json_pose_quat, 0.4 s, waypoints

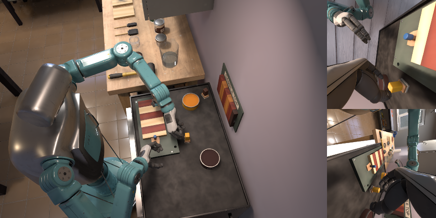R 439 -179 1097, 64 1 -77, 0 100 0, 52, tips 15 13 124, 21 80 125, 4 81 125. L 563 -58 1049, 57 -15 -80, 24 97 -1, 23, tips 15 -20 124, 15 -73 125, 7 -43 74. Base. Camera 465 -576 2126, 2 52 -85, 98 -16 -7
{"right": {"position": [0.439, -0.179, 1.097], "rotation": [0.338, -0.001, 0.941, 0.003], "gripper": 0.052, "thumb": [0.015, 0.013, 0.124], "index": [0.021, 0.080, 0.125], "middle": [0.004, 0.081, 0.125]}, "left": {"position": [0.563, -0.058, 1.049], "rotation": [0.310, 0.114, 0.943, -0.044], "gripper": 0.023, "thumb": [0.015, -0.020, 0.124], "index": [0.015, -0.073, 0.125], "middle": [0.007, -0.043, 0.074]}, "base": [0.000, 0.000, 0.000]}

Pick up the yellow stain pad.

{"right": {"thumb": [0.015, 0.012, 0.124]}, "left": {"position": [0.582, -0.061, 1.050], "rotation": [0.337, 0.129, 0.932, -0.045], "thumb": [0.015, -0.019, 0.124], "index": [0.015, -0.074, 0.125]}}
